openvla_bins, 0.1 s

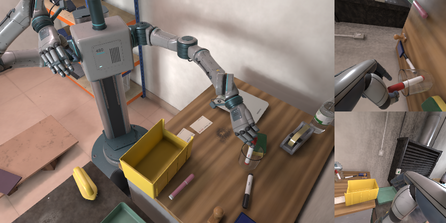R -313 -161 804, 48 69 54, 16 54 -83, 93, tips 15 -10 122, 21 103 119, 4 105 123, -13 105 119, -28 101 98. L 302 101 861, 68 65 33, 24 -62 74, 14, tips 16 -24 122, 15 -73 123, 7 -33 75, -8 -30 68, -18 -31 58. Camera 1734, 1 -68 -74

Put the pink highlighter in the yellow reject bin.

128 128 128 128 128 128 255 128 128 128 128 128 128 128 128 128 128 128 128 128 128 128 123 121 123 128 128 128 48 128 128 128 128 128 128 128 128 127 127 127 133 128 128 132
